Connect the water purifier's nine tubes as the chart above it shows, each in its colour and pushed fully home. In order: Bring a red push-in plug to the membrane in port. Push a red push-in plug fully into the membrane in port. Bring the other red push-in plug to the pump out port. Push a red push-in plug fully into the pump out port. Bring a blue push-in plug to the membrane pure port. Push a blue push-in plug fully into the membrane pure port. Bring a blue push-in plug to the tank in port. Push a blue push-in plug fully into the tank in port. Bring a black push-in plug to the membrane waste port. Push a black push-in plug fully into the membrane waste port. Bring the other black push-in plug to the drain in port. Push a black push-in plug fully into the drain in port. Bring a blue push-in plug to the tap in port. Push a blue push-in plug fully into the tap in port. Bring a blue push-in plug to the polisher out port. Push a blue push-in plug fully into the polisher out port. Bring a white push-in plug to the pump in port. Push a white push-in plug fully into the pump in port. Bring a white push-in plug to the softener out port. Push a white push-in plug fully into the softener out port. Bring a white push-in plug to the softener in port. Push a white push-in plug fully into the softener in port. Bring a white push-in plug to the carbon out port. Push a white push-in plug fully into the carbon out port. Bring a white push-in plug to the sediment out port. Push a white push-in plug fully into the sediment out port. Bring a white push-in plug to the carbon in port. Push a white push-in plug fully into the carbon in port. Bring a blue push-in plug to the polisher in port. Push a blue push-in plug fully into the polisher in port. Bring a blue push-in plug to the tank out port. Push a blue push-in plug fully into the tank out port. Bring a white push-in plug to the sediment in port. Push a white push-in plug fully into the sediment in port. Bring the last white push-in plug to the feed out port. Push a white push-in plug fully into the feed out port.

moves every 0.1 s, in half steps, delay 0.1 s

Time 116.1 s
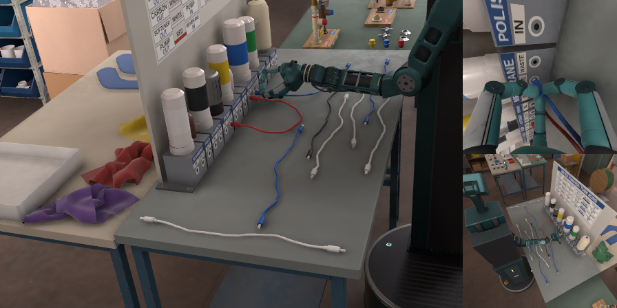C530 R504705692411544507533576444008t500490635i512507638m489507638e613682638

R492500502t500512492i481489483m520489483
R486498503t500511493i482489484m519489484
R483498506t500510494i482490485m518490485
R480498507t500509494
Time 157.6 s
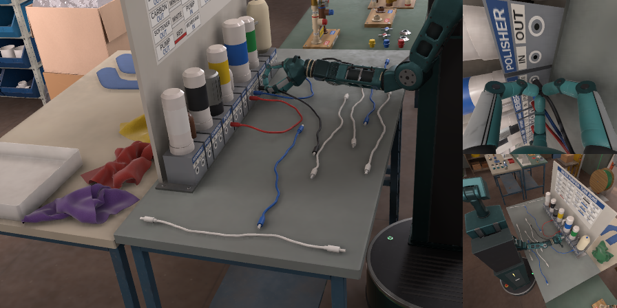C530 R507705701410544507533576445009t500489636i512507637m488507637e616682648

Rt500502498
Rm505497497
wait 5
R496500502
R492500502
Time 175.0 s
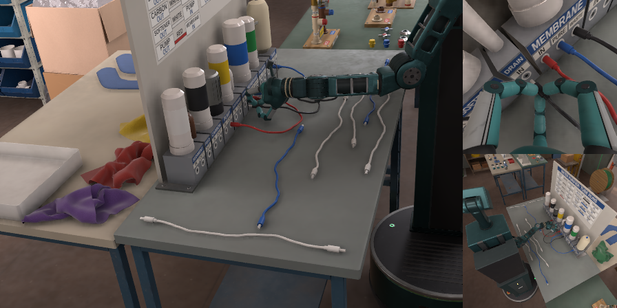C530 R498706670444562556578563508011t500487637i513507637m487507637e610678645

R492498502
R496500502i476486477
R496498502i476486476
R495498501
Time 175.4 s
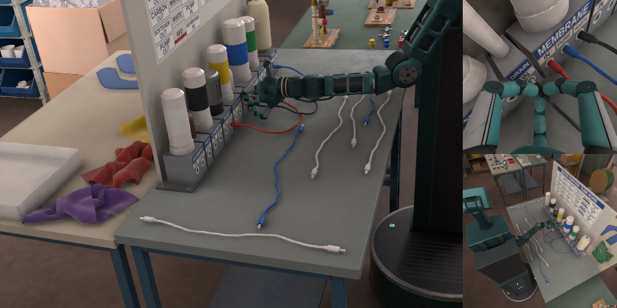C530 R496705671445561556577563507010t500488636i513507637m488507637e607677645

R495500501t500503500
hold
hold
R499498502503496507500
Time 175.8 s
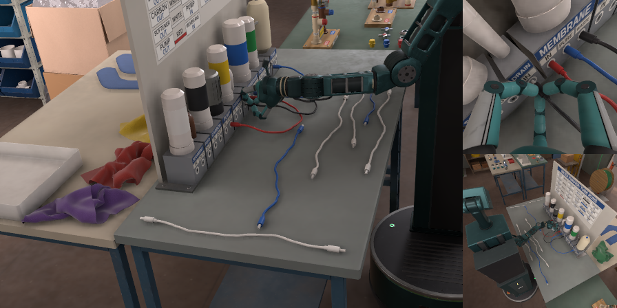C530 R495705671444561556577563507010t500488636i513507638m488507637e606676645

R499498502506490513500i476486475m523486474
R498498503506488517500
R496496502506488517500
R492496502t500502499
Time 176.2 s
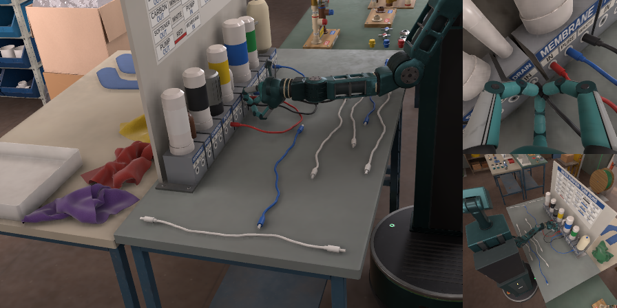C530 R495705671437555555572569513010t500488637i512507637m488507637e609678646

R487498502t500502499
R487496502
R492496502
hold
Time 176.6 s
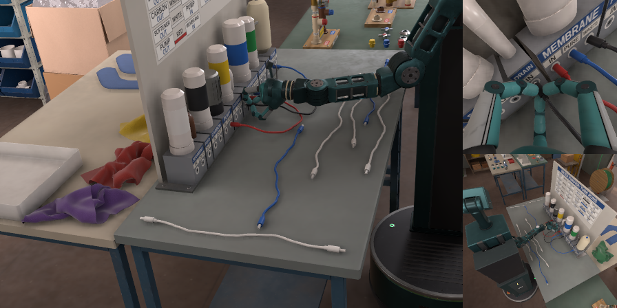C530 R494705671433552554568571517010t500488637i512507637m488507636e610678646

hold
R495496501t500495499i481489477m519489477
R497496501t500491499i484491478m516491478
Rt500491500i485491479m515491479
Ri486492482m514492482
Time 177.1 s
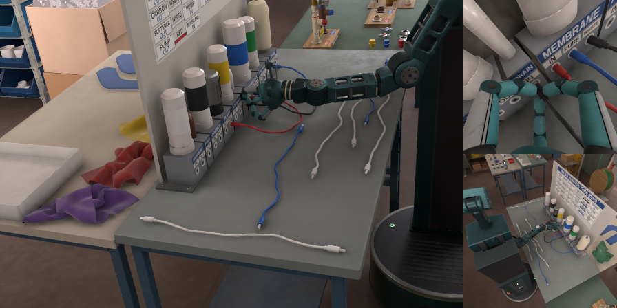C530 R494705672433552553568571517013t500485634i512507634m487507634e610678646

Rt500493504m514492484
Rt500492504i487493485m513492485
Rt500491505i488493487m513493487
Rt500490505i489493487m512493487
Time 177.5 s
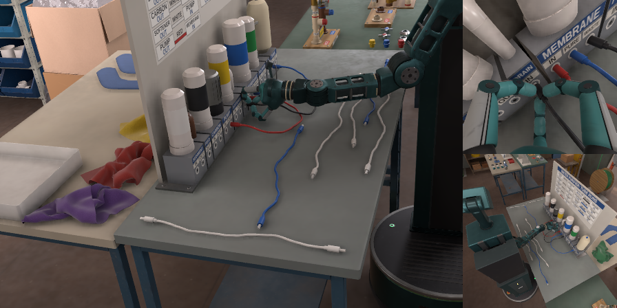C530 R494705672433551553568571517013t500484633i512507633m487507633e610678646

R505496496500498504500t500490506i489494489m511493489
R510496494502496508500t500489506i490494490
R512498495503496511500i491495490m510494490
R513498494505496512500t500498501i492495492m509495492
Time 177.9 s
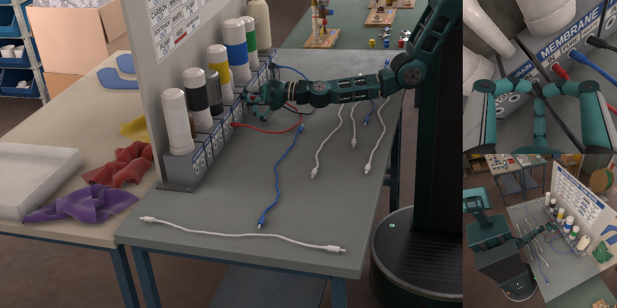C530 R495705671429548552564574520019t500475639i512507632m488507632e612679647

R510498494503496507500t500505498i493496493m508495493
Rt500506497i495497497m507496494
Rt500505497i497498498m504497496
Ri498499500m503498498
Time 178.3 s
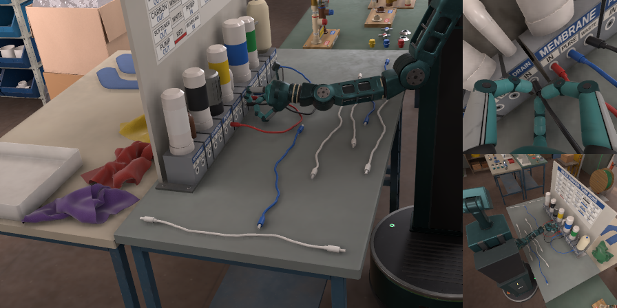C530 R496705671426544551561576522015t500477638i510506630m489506631e614680647

Rt500504499i501501503m500500501
Rt500506500i505503505m496502504
Rt500506500i505503505m496503504
Rt500505501m496502504
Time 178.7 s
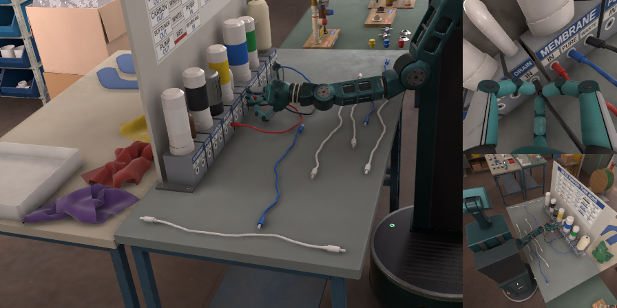C530 R496705671426544551561576522014t500483636i513507634m487507634e614680647

Rt500505500
Rt500500499i500500501m500500501
Rt500504496i493496496m507496496
Rt500502500i498499500m502499500
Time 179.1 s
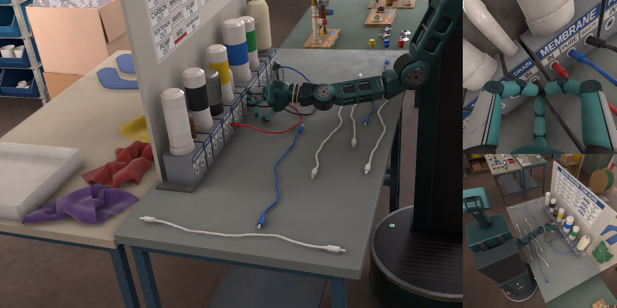C530 R496705671426544551561576522015t500487636i515509636m485509636e614680647

Ri496498500m504498500
Ri498499502m498501502
R500500500i497498501
Rt500503498i496498497m504498497
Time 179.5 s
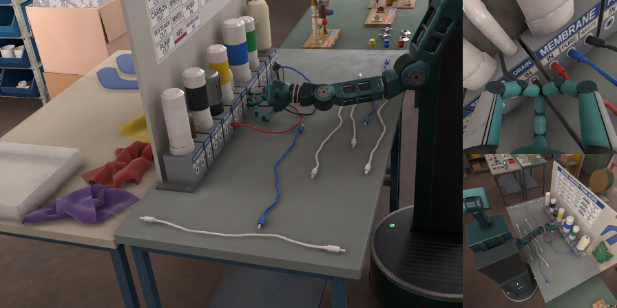C530 R496705671426544551561576522009t500490636i512507636m487507636e614680647

Ri497498497m505497497
Ri497498497m506497497
hold
Rt500502499i497498498m506497497
Rt500503498i496498497m506496496
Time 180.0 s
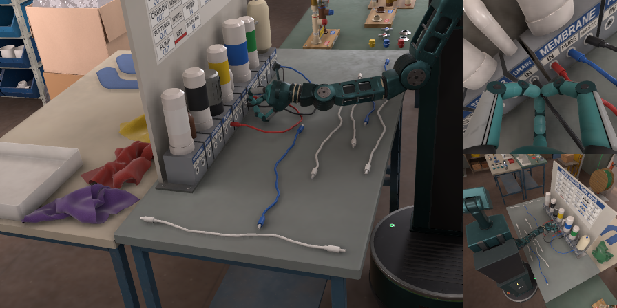C530 R496705670426544551561576522007t500491635i511506635m488507636e614680647

Ri495497497m507496496
Rt500504498i494497496m508495495
hold
Rt500504497i493496495m509495494
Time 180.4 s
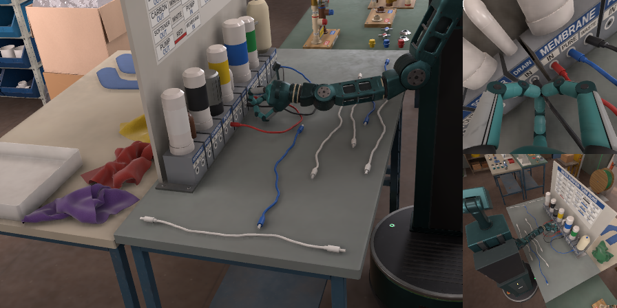C530 R496705670426544551561576522006t500492635i511506636m488507636e614680647

R493500503t500505497i492495494m510494494
R490500506m510494493
R487500506t500506496i490495493m511494492
R482500508m512493492
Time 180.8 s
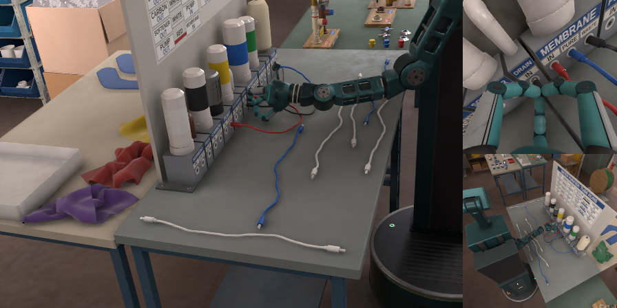C530 R496705670426544551561576522006t500492635i511506636m488507636e614680647

R479500508t500507495i489494492
R476500509m513493491
R478500510t500508495i488493491
Ri487493491m514492490
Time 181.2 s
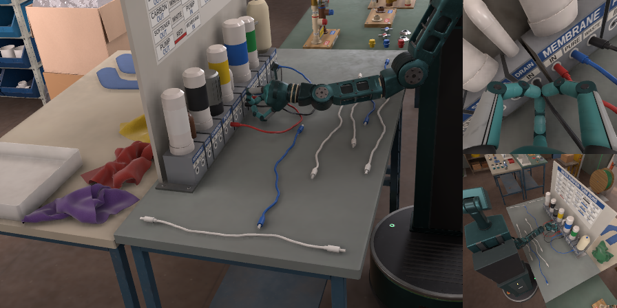C530 R494705671426544551561576522006t500492634i511506635m488507635e612679647

Rt500508495i487492491
Rt500509495i486492490m515491489
Rt500509494i485492489
Rt500510494m516491488
R487500506
R503496502t500505496i489494492m512493491
R525486496502502501500t500496500i498499498m503498498
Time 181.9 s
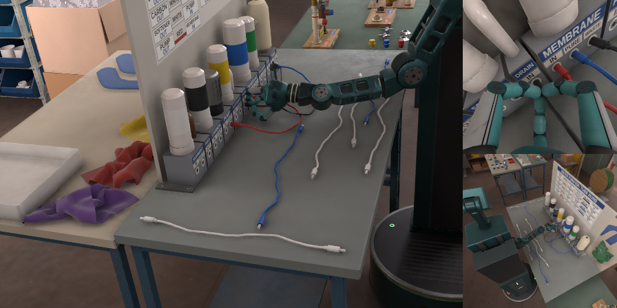C530 R495705671426544551561576522006t500493634i511506635m488507636e612679647

R543470491507498500500t500489502i505503500m496502500
R551448488515492498500t500486504i507504501m494503500
R536434498533482496500t500491503
R508434510547474495500i503502501
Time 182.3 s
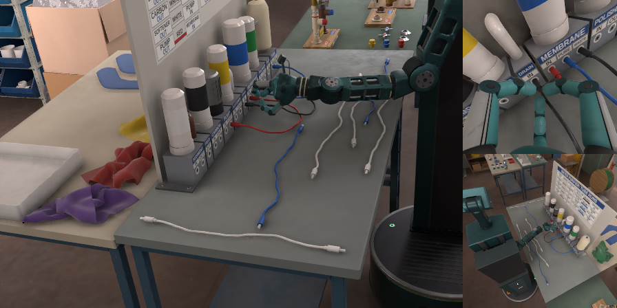C530 R502697669425541552561573530018t500483636i515508636m485509636e621683647

R492454514545476494500
R490476513537482492500
R494484510533486492500
R498482511533486492500m501500500
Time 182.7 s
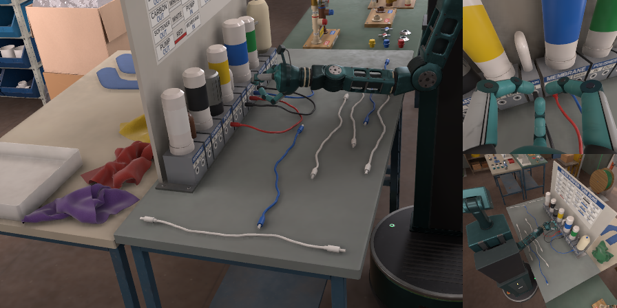C530 R501689672418529550557556560022t500481637i516509636m483510636e624684649

R497484512543480486500
R494490518553476481500
R493496519557476478500
R496500519557476478500
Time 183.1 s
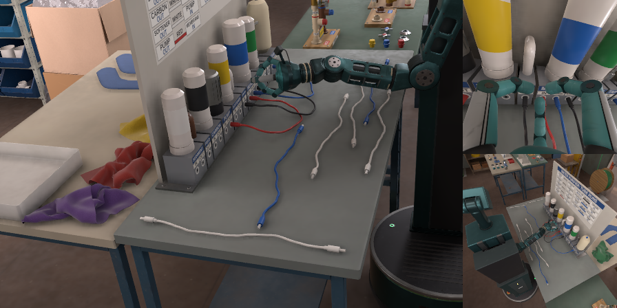C530 R500685675414522546551525583022t500481637i516509636m484509636e624684652

R499502518557476475500
R501504517557474475500
R503504518555474474500
R505504519556476473500
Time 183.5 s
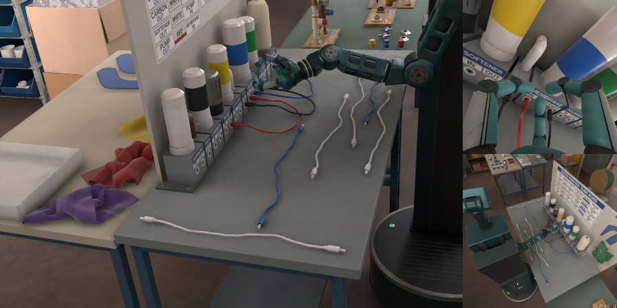C530 R500686678410519539535479591021t500481637i516509636m484509636e621683655

R507506520556476473500
R506504522556474473500
R509504524554474472500
R511504525553474473500
